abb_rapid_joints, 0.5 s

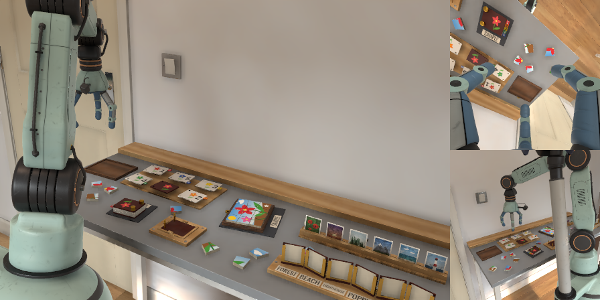R joints -35 -5 109 -6 67 -56, 302 202 1044, -1 1 -100, -5 100 1, 97, tips 0 -61 147, 47 27 147, -47 27 147. Torso joints 182. Base. Camera -587 -695 1427, 83 43 -36, 47 -88 3
MoveAbsJ [-35.0,-5.0,109.4,-6.0,67.2,-55.9], vmax, fine, tool0;
g_MoveTo 97.0;
Set_thumb [0.0,-61.1,146.7];
Set_index [46.9,27.2,146.8];
Set_middle [-46.9,27.2,146.8];
Set_torso [182.0];
Set_base [0.0,0.0,0.0];

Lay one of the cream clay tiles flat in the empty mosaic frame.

MoveAbsJ [-35.2,-0.1,111.0,-6.7,60.6,-57.3], vmax, fine, tool0;
g_MoveTo 57.5;
Set_thumb [0.0,-44.3,146.8];
Set_index [27.1,15.5,132.5];
Set_middle [-27.2,15.5,132.5];
